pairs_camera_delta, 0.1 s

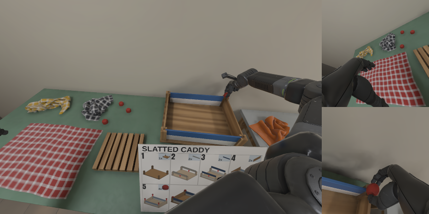R 450 -87 802, -4 69 72, 37 -66 65, 27, tips 15 25 124, 24 67 125, 6 67 124, -10 43 56, -22 42 51. L -480 118 325, 0 71 71, 26 69 -68, 96, tips 15 12 123, 21 -106 124, 4 -106 125, -13 -107 122, -28 -104 102. Base. Head -25 45. Camera 627, 0 -71 -71

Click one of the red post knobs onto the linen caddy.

R: position x=+0 y=+7 z=+5 rotation rx=-0.4 ry=+0.0 rz=-0.1 grip=-15 thumb thumb_x=+4 thumb_y=+36 thumb_z=-14 index index_x=-3 index_y=-20 index_z=-7 middle middle_x=+0 middle_y=-15 middle_z=-6 ring ring_x=+0 ring_y=-1 ring_z=+0 little little_x=+0 little_y=+0 little_z=+0 | L: position x=+0 y=+0 z=+0 | base forward=+0 left=+0 turn_left=+0.0
